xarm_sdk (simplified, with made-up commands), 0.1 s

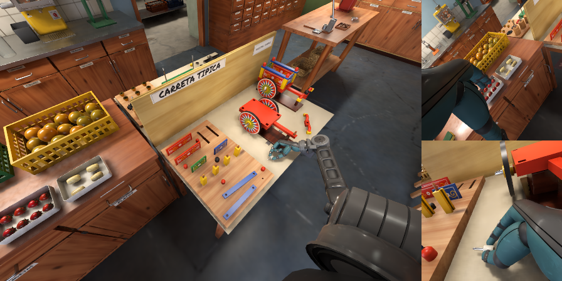R 249 -584 873, 20 74 -64, 96 -27 0, 3, tips 15 32 124, 16 56 125, 6 44 66, -10 42 58. L 420 401 1341, 0 0 -100, -88 47 0, 96, tips 15 12 123, 21 -106 124, 4 -106 125, -13 -107 122. Base. Head -48 55. Camera 209 -54 1603, 39 -43 -81, -74 -67 0
right.set_servo_cartesian([249.2, -584.1, 873.4, -179.7, -50.3, 74.2])
right.set_gripper_position(30)
right.move_thumb(15.4, 31.9, 124.3)
right.move_index(16.3, 56.2, 125.2)
right.move_middle(6.2, 44.4, 65.9)
right.move_ring(-9.9, 42.0, 58.3)
left.set_servo_cartesian([420.2, 401.1, 1341.2, -179.9, -0.2, -118.3])
left.set_gripper_position(850)
left.move_thumb(15.1, 12.0, 123.1)
left.move_index(21.1, -105.7, 124.2)
left.move_middle(4.0, -106.2, 125.3)
left.move_ring(-12.5, -106.9, 121.5)
base.move(0.0, 0.0, 0.0)
head.move(-47.6, 54.6)

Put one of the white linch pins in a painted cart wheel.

right.set_servo_cartesian([249.8, -584.9, 874.3, -179.3, -49.9, 73.9])
right.set_gripper_position(3)
right.move_thumb(16.5, 38.1, 122.4)
right.move_index(17.2, 52.3, 124.2)
right.move_middle(6.1, 44.4, 66.1)
right.move_ring(-9.9, 42.2, 58.3)
left.set_servo_cartesian([420.2, 401.0, 1341.2, -179.9, -0.2, -118.3])
base.move(-0.1, 0.0, 0.0)
